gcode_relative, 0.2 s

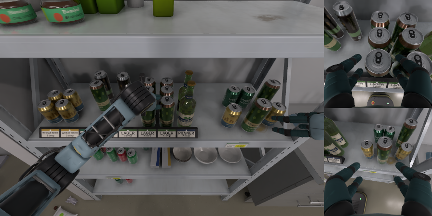R 416 -404 207, 70 9 -71, 14 -99 0, 75, tips 19 -46 131, 19 46 131, -19 46 131, -19 -45 131. L 558 63 158, 69 2 -72, 3 -100 0, 72, tips 19 45 131, 19 -44 131, -19 -43 131, -19 43 131. Base. Head 0 45. Camera 135 -2 556, 70 0 -71, 0 -100 0

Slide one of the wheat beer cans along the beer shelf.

T2 G91 G1 X-11.5 Y8.9 Z24.2 A0.5 B-0.5 C1.2 S70.8
